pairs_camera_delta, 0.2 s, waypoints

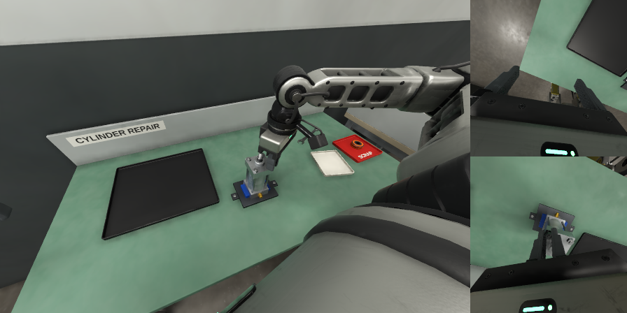R 104 21 435, 0 71 70, -61 56 -56, 12. L -409 106 214, 0 71 71, 84 -38 39, 110. Base. Head -33 45. Camera 479, 0 -71 -71

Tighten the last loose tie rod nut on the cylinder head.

R: position x=-2 y=+1 z=-1 rotation rx=+0.0 ry=+20.0 rz=+20.0 grip=-12 | L: position x=+0 y=+0 z=+0 | base forward=+0 left=+0 turn_left=+0.0 | head pan=+0.1 tilt=+0.0
